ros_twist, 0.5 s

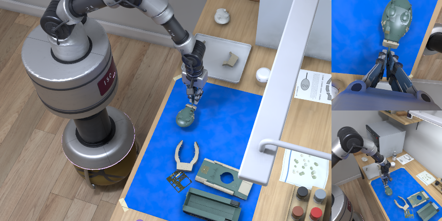R 518 27 64, 0 0 -100, -99 11 0, 6. Camera 913 -1026 1657, -25 50 -83, 94 34 -8

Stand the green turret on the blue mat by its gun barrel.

twist: {linear: {x: 0.110, y: 0.012, z: 0.016}, angular: {x: 0.00, y: 0.00, z: 0.12}}
gripper: {position: 0.000}
